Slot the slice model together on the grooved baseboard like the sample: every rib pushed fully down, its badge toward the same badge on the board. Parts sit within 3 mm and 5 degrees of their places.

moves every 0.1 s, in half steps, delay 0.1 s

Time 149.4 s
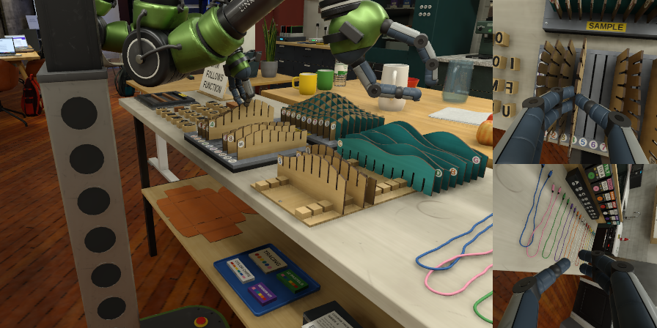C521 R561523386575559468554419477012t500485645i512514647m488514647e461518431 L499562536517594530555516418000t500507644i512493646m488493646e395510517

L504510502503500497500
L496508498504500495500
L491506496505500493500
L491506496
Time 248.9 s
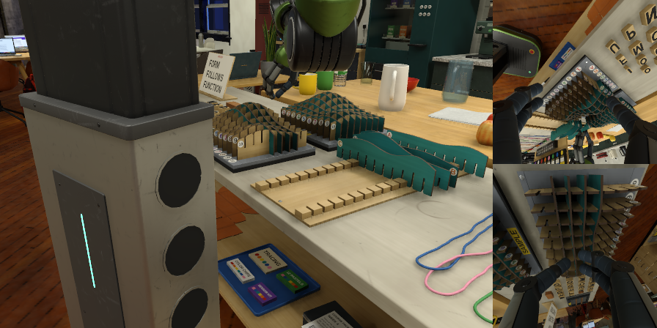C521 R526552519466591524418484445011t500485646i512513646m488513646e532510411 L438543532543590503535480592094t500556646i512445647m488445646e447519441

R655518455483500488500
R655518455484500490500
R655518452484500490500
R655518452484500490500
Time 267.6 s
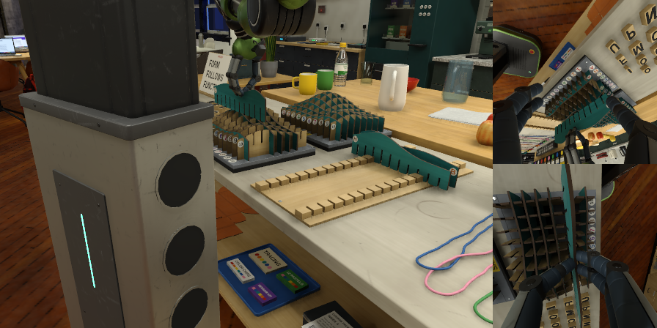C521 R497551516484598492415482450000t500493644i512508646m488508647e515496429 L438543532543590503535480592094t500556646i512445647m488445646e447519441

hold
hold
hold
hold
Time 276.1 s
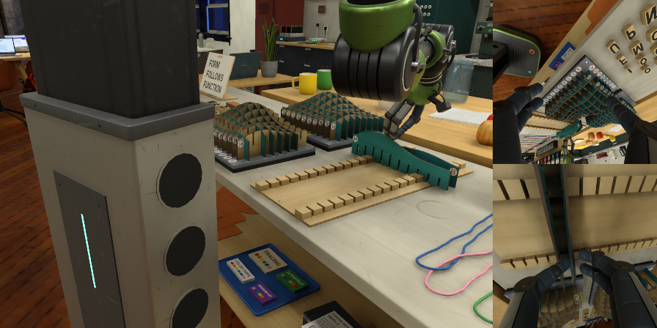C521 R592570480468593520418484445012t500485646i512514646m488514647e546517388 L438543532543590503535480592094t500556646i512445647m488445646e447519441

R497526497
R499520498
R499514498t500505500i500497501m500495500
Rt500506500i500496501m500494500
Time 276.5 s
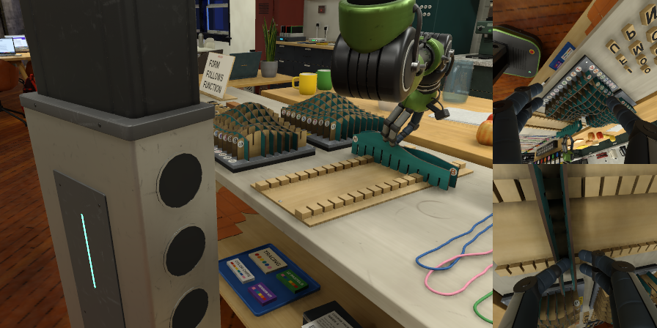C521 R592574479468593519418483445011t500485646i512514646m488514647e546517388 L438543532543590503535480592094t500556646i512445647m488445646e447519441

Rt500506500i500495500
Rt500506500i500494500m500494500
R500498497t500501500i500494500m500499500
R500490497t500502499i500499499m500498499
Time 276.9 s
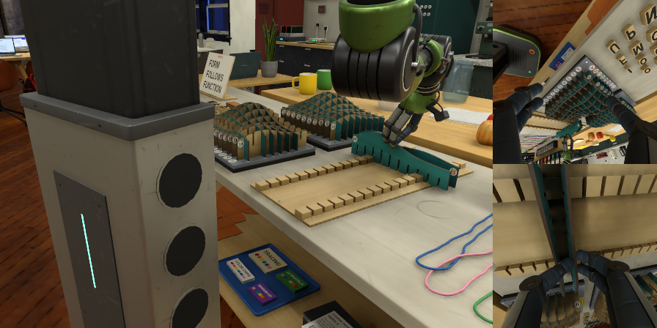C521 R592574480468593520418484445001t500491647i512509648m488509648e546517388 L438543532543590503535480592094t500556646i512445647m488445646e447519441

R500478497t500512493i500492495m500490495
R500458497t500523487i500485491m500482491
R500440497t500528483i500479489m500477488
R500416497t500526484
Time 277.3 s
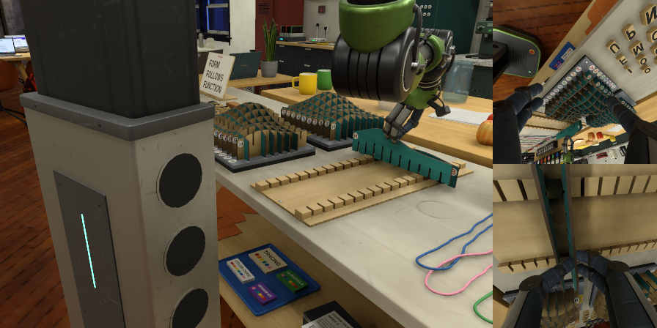C521 R592569480469593520418484445000t500493644i512508646m488508647e546517388 L438543532543590503535480592094t500556646i512445647m488445646e447519441

R499396498
R499370498i500479489
R496354501
R474354519
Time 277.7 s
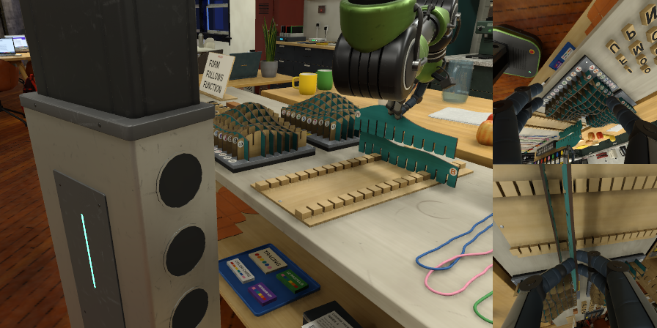C521 R592553480469593520418484445000t500494644i512508646m488508647e546516389 L438543532543590503535480592094t500556646i512445647m488445646e447519441

R446372542
R412412570498498501500
R389450592
R374484602
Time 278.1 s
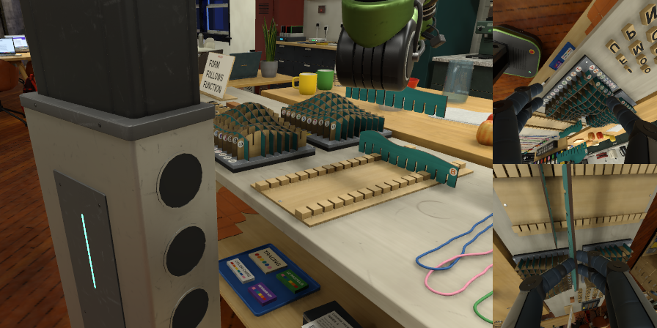C521 R581533489468593519418484445000t500494644i512508646m488508647e548514399 L438543532543590503535480592094t500556646i512445647m488445646e447519441

R371500607
R369508606t500524486m500477488
R369510606
R371512604
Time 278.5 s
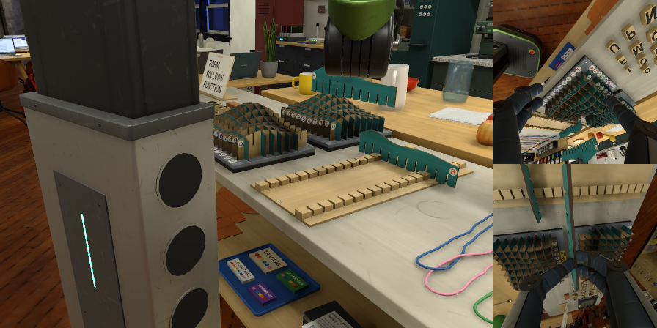C521 R562534505468593519418483445000t500494644i512508646m488508647e544511406 L438543532543590503535480592094t500556646i512445647m488445646e447519441

R371512604
R372512606
R372510603
R380512597
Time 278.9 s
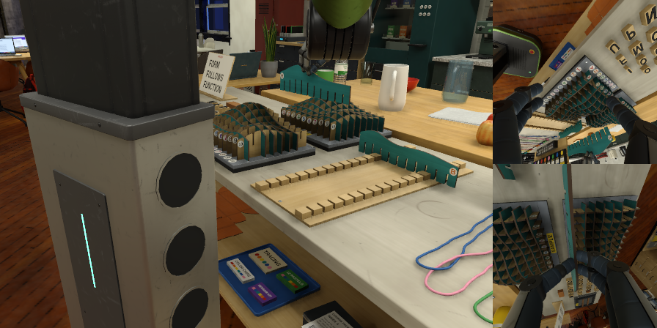C521 R541536523468593519418483445000t500493644i512508646m488508647e538506418 L438543532543590503535480592094t500556646i512445647m488445646e447519441

R394518585
R416528567
R437538549
R463544528
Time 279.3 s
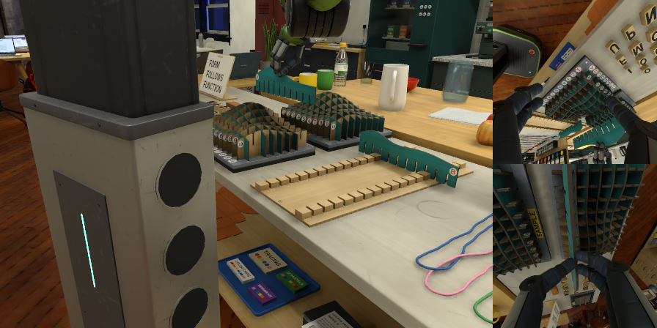C521 R524540537468593519418483445000t500493644i512508646m488508647e531497430 L437543532543590503535480592094t500556646i512445647m488445646e447519441

R482546512
R496538501
R499526498
hold
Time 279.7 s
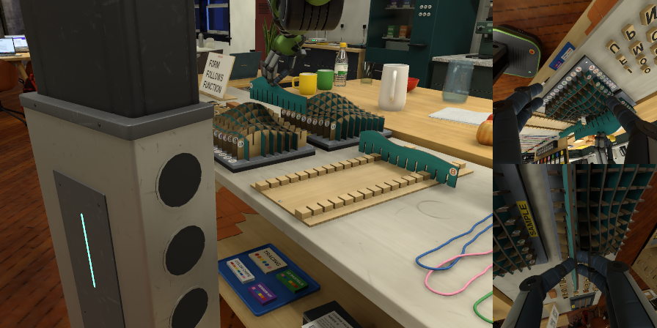C521 R520547540468593519418483445000t500493644i512508646m488508647e529495433 L438543532543590503535480592094t500556646i512445647m488445646e447519441

hold
R499500496
hold
hold
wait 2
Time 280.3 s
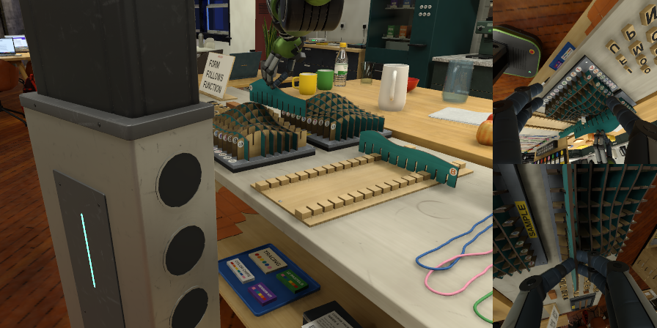C521 R520549540468593519418483445000t500493644i512508646m488508647e529495433 L438543532543590503535480592094t500556646i512445647m488445646e447519441

R502498496i500478489m500476487
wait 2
R503498497504500502500
R506498498507500505500
R506502498
R503508497
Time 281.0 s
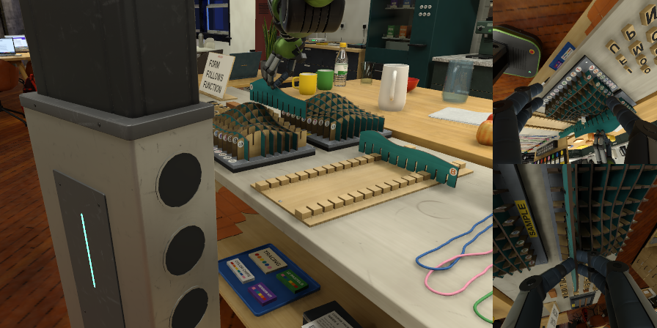C521 R521549540466592521419483444000t500493644i512508646m488508647e529496432 L438543532543590503535480592094t500556646i512445647m488445646e447519441

R500516497
R500522497
R500528497
R500532497
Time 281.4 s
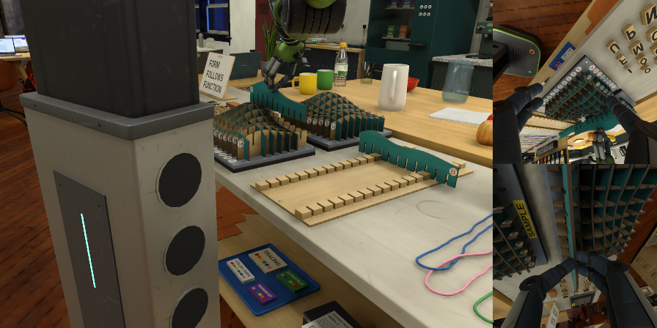C521 R521551540466592521419483444000t500493644i512508646m488508647e530496432 L438543532543590503535480592094t500556646i512445647m488445646e447519441

R500536497t500523487
R500538497
R502538496
R502536496
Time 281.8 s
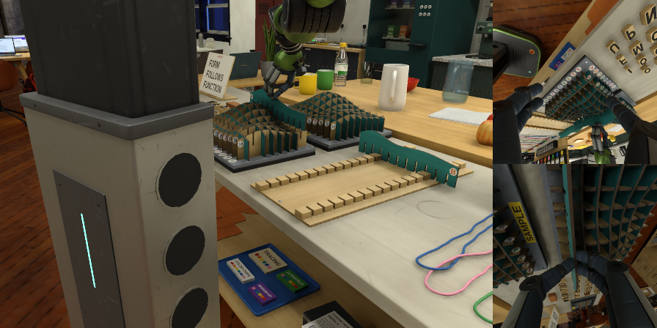C521 R521558540466592522419483444000t500493644i512508646m488508647e530496432 L438543532543590503535480592094t500556646i512445647m488445646e447519441

R502530496
R500520497
R500510497
hold
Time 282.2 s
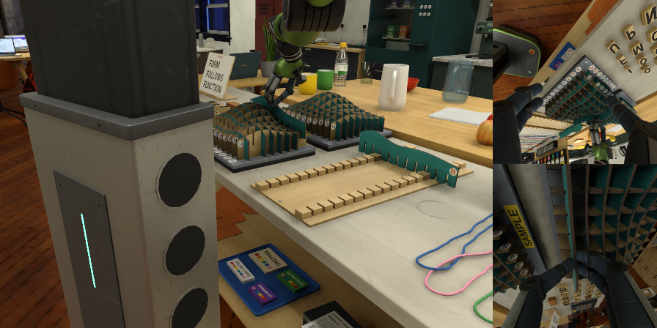C521 R521563540466592522419483444000t500493645i512508646m488508647e530495433 L438543532543590503535480592094t500556646i512445647m488445646e447519441

hold
hold
R499512496
R499524496t500518491i500483492m500482491
R499526496t500506497i500494497m500493497
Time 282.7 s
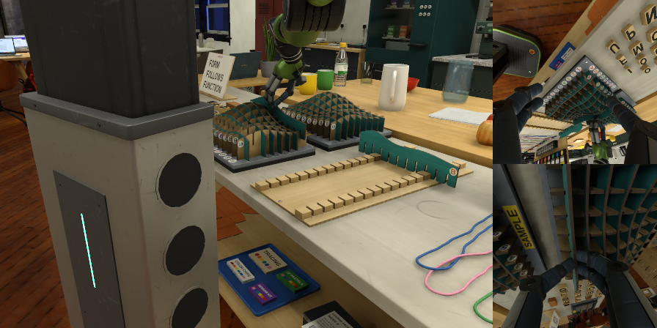C521 R521563540466592522419483444000t500493645i512508646m488508647e530495433 L438543532543590503535480592094t500556646i512445647m488445646e447519441

Rt500499500i500501500m500501500
Rt500498500i500502500m500502500
Rt500498500i500503500m500503500
Rt500497500i500504500m500504500
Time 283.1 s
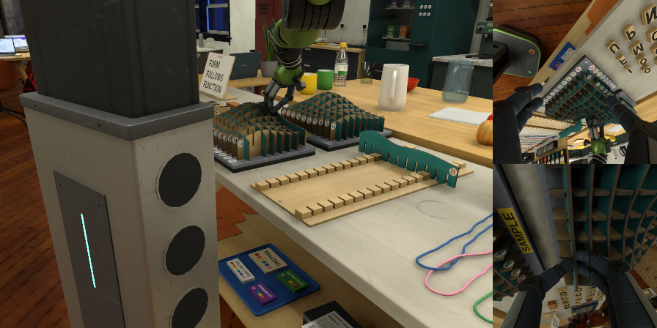C521 R521567540466592522419483444003t500490645i512510647m488510647e529494434 L438543532543590503535480592094t500556646i512445647m488445646e447519441

Rt500495500i500504500m500504500
hold
Ri500501500
hold
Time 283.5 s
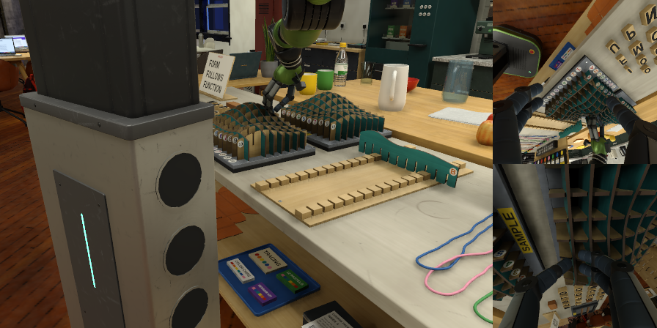C521 R521567540466592522419483444010t500486645i512514647m488513647e529494434 L438543532543590503535480592094t500556646i512445647m488445646e447519441

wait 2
R508498501
R514498504
R519498507
R515500506
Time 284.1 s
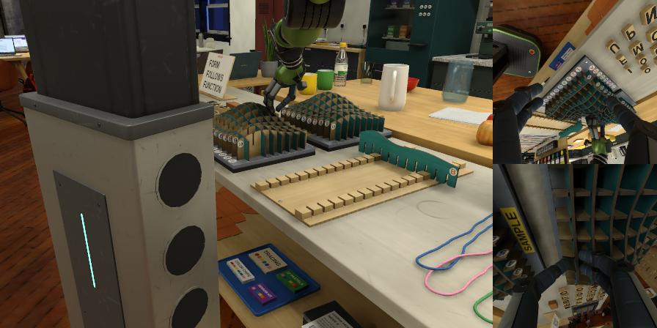C521 R522567541466592522419483444012t500485645i512514647m488514647e530493435 L438543532543590503535480592094t500556646i512445647m488445646e447519441

R511504504
R504506499
hold
R501502494
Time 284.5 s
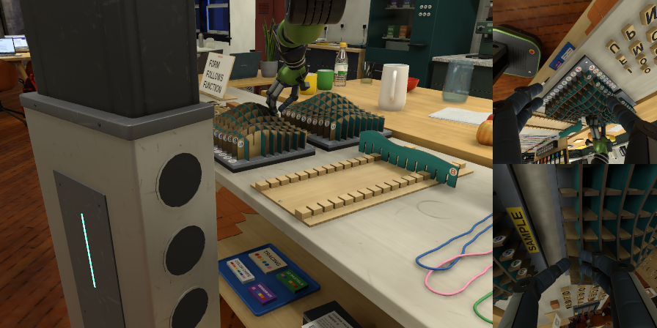C521 R524567542466592522419483444012t500485645i512514646m488514647e531492436 L438543532543590503535480592094t500556646i512445647m488445646e447519441

R500492497
R502478496
R505450493
R517426483499500498500
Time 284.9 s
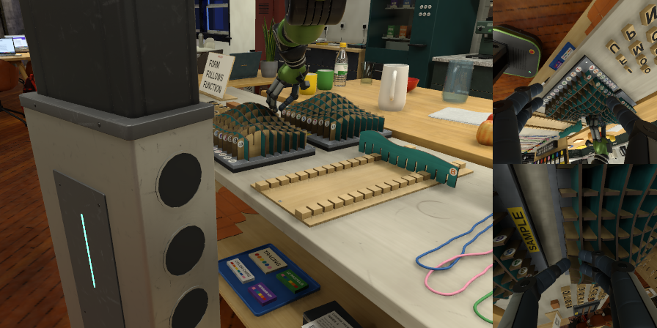C521 R524566542466592522419483444012t500485645i512514646m488514647e531492436 L438543532543590503535480592094t500556646i512445647m488445646e447519441

R546420459495500497500
R580432434489500493500
R611452411487500490500
R626468401484500490500
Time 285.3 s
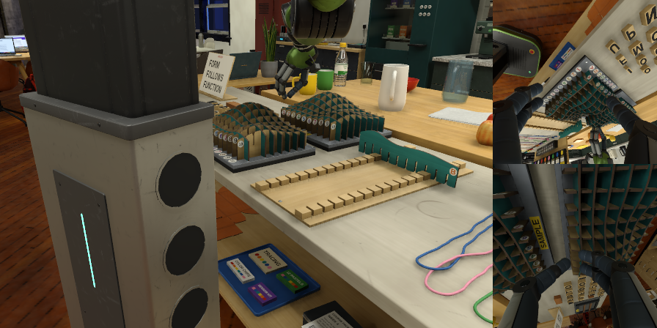C521 R532554536469593519418483445012t500485645i512514646m488514647e533498430 L437543532543590503535480592094t500556646i512445647m488445646e447519441

R633482395483500488500
R635492393481500490500
R632504393481500490500
R632512393481500490500
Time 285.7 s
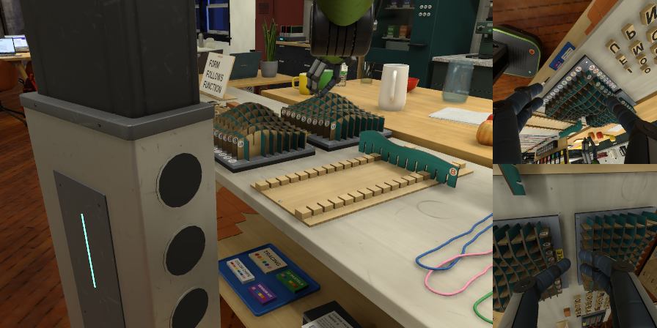C521 R554551519474596510417483447012t500485645i512514646m488514647e539505420 L438543532543590503535480592094t500556646i512445647m488445646e447519441

R631522394481500490500
R631532394483500488500
R629540396483500488500
R628546397484500490500
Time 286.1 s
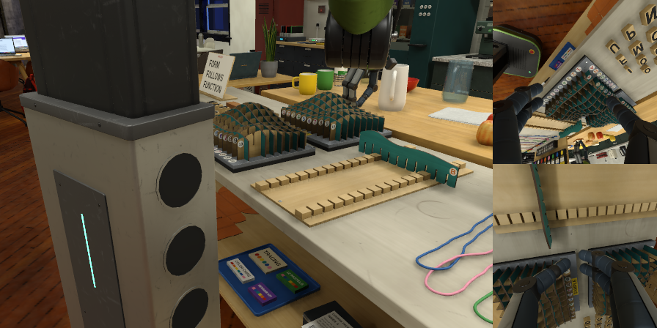C521 R576555502480598500416483448012t500485645i512514646m488514647e545509412 L438543532543590503535480592094t500556646i512445647m488445646e447519441

R616554404484500490500
R602560416485500492500
R570564440
R542560463495500497500
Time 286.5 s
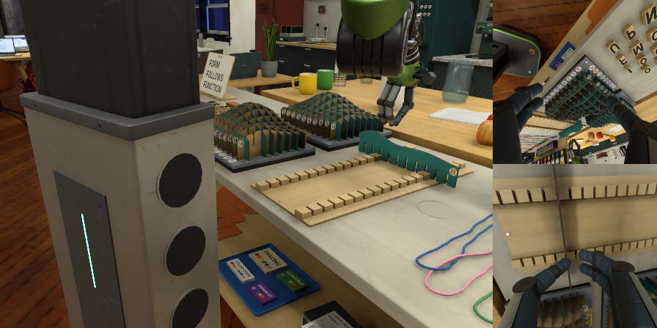C521 R596566485485598491415482450012t500485645i512514646m488514647e550511405 L438543532543590503535480592094t500556646i512445647m488445646e447519441

R519548482
R506534492499500498500
R502518496
hold
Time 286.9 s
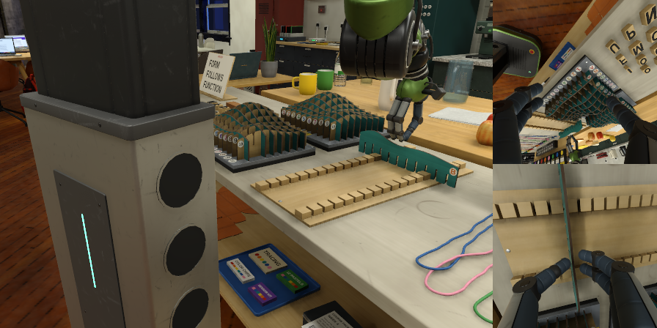C521 R598572483485598489415482450012t500485645i512514646m488514647e551511404 L438543532543590503535480592094t500556646i512445647m488445646e447519441

hold
hold
R499508498
R499518498
R499526498
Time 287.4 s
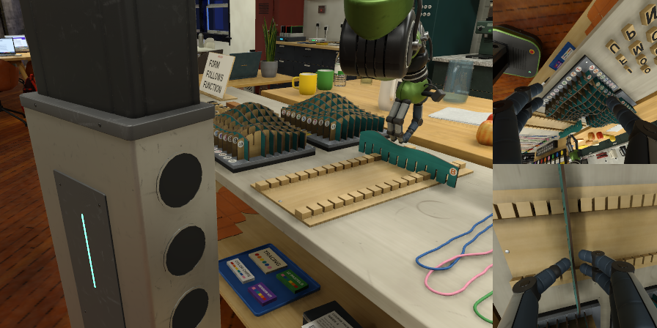C521 R598574483486598489415482450012t500485645i512514646m488514647e551511404 L438543532543590503535480592094t500556646i512445647m488445646e447519441

R500526497
R500520497
R500514497t500503500i500496500m500495500
Rt500504500i500495500m500494500
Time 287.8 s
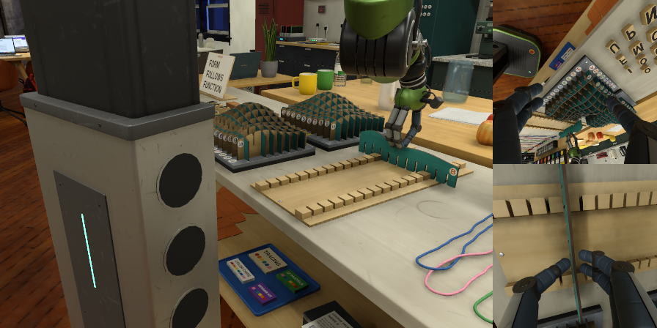C521 R598578483486598489415482450012t500485645i512514646m488514647e551511405 L438543532543590503535480592094t500556646i512445647m488445646e447519441

Rt500504500
Rt500504500i500495500m500494499
Rt500504500i500495500m500495499
Rt500499500i500495500m500499500
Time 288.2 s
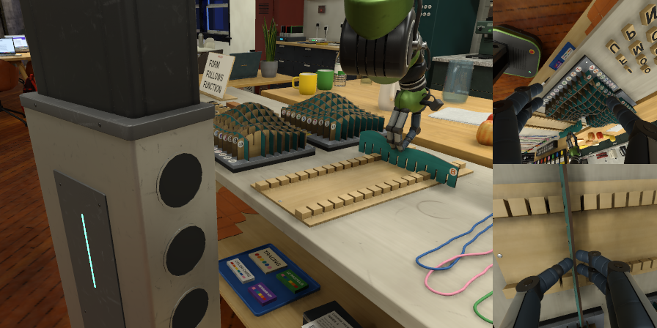C521 R598579483486598489415482450003t500489645i512509647m488509647e551511405 L438543532543590503535480592094t500556646i512445647m488445646e447519441

Rt500509496i500493497m500492497
Rt500519489i500486492m500485492
Rt500527483i500481488m500479488
R500488497t500526484i500481489
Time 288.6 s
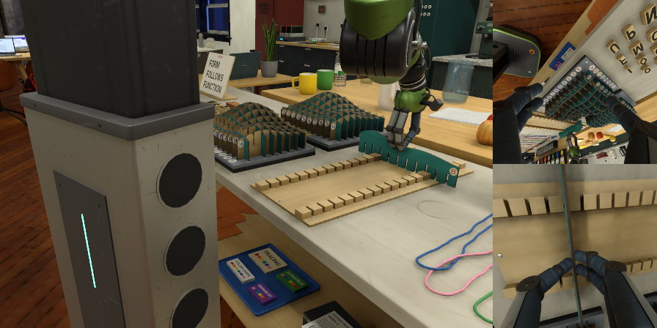C521 R598579483486598489415482450000t500490645i512506646m488506647e551511405 L438543532543590503535480592094t500556646i512445647m488445646e447519441

R500476497t500524486
R500456497m500479489
R500438497
R499414498
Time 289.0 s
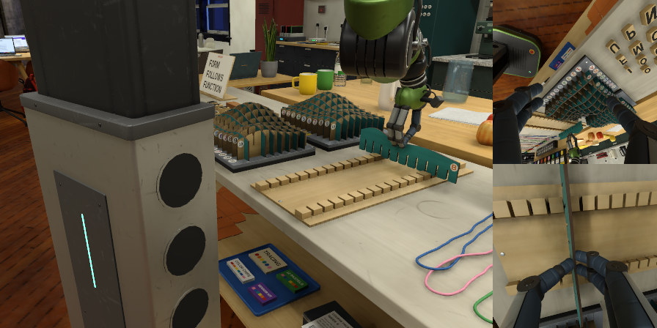C521 R598576483486598490415482450000t500492644i512507646m488506646e551511404 L438543532543590503535480592094t500556646i512445647m488445646e447519441

R499392498500502500500
R492368499500508500500
R481356503500520500500
R458374512500542500500
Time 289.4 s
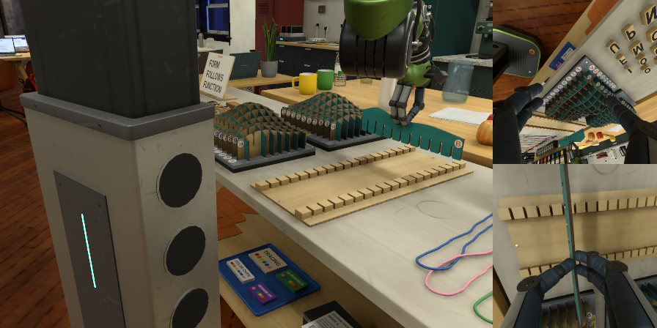C521 R598560484486598490414483451000t500492644i512507646m488506646e551511404 L438543532543590503535480592094t500556646i512445647m488445646e447519441

R437408521498564501500
R419446534498580501500
R412468544498586501500
R410480554500588500500
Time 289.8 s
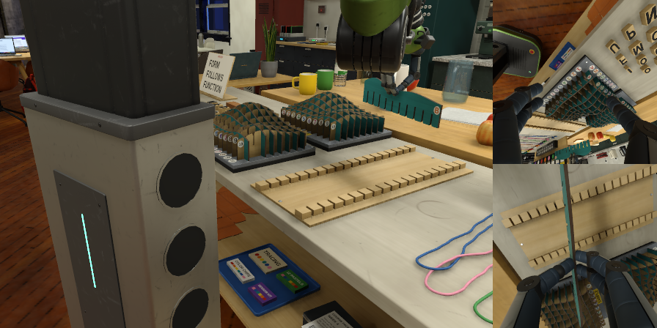C521 R589543487483598495404483479000t500492644i512507646m488506646e549509410 L438543532543590503535480592094t500556646i512445647m488445646e447519441

R409482565502588499500
R410482585512586498500
R412482607520584496500
R409484622531580500500
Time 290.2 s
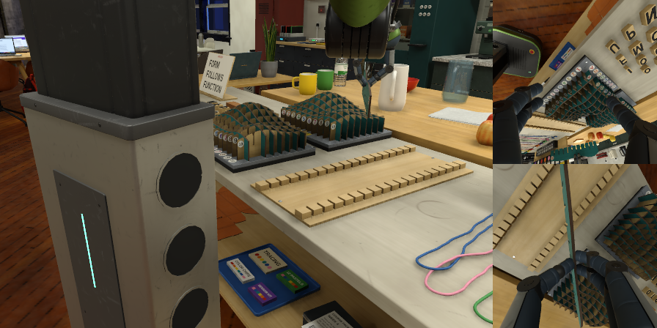C521 R574540498483599505405483527000t500492644i512507646m488506646e546504419 L438543532543590503535480592094t500556646i512445647m488445646e447519441

R404486626537578503500
R399488617540576511500
R395488602538576518500
R394490582533578524500
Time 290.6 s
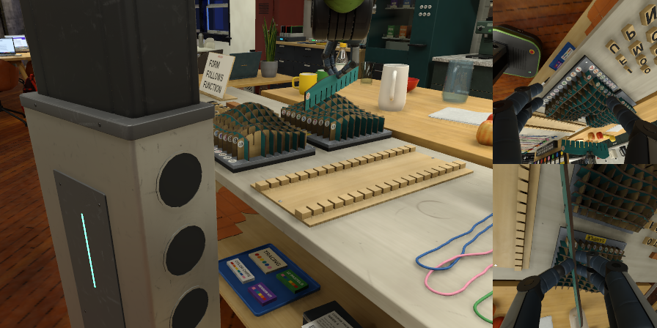C521 R559538519490595528426474562000t500492644i512507646m488506646e540498430 L438543532543590503535480592094t500556646i512445647m488445646e447519441

R392494564530578530500
R392498542522578533500
R392500527517578536500
R393502508508580538500
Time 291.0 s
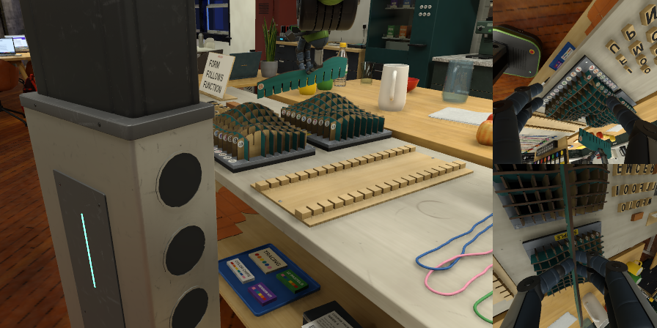C521 R539537532495587550469451582000t500492644i512507646m488506646e534494434 L438543532543590503535480592094t500556646i512445647m488445646e447519441

R393506493501580538500
R393510477492580538500
R393512464485578536500
R393514449477578532500t500523487i500480489m500479488
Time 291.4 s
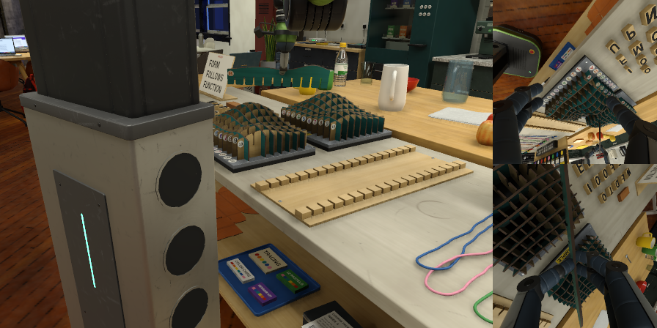C521 R523538533499586552512449585000t500492644i512507646m488506646e530495433 L438543532543590503535480592094t500556646i512445647m488445646e447519441

R394514437468576527500
R400514430461574519500
R407514429459570513500
R416518437460564505500
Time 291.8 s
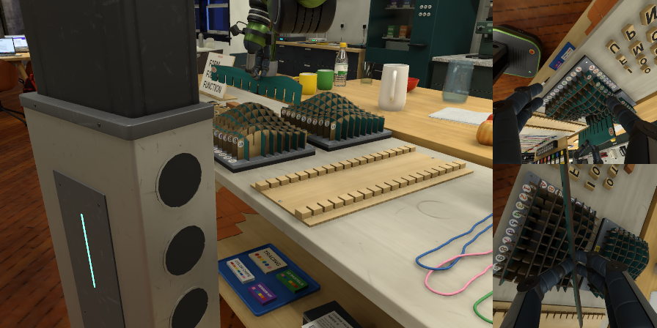C521 R506540524505593537555467577000t500492644i512507646m488506646e524496432 L438543532543590503535480592094t500556646i512445647m488445646e447519441

R428522451466556500500
R441534473476548499500
R452546493486540499500
R470554501494528499500
